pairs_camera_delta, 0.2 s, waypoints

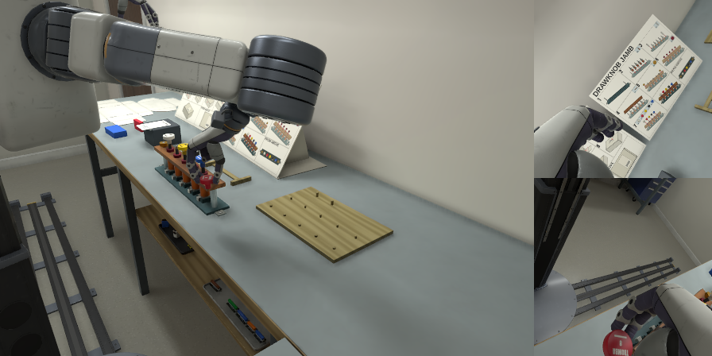R -139 -2 889, 1 91 42, -93 -14 33, 27, tips 15 25 124, 25 67 126, 5 67 125, -10 43 56, -22 42 51. L -433 -500 1269, 0 91 42, -99 6 -12, 96, tips 15 12 123, 21 -106 124, 4 -106 125, -13 -107 122, -28 -104 102. Base. Camera 509, -1 -91 -42

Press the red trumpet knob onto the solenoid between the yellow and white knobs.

R: position x=-26 y=-38 z=+39 rotation rx=+0.5 ry=-6.3 rz=-2.6 grip=-14 thumb thumb_x=+4 thumb_y=+31 thumb_z=-11 index index_x=-3 index_y=-16 index_z=-5 middle middle_x=+0 middle_y=-15 middle_z=-6 ring ring_x=+0 ring_y=+0 ring_z=+0 little little_x=+1 little_y=-1 little_z=+1 | L: position x=+0 y=+0 z=+0 rotation rx=-0.3 ry=-0.2 rz=-0.1 | base forward=+0 left=+0 turn_left=+0.0
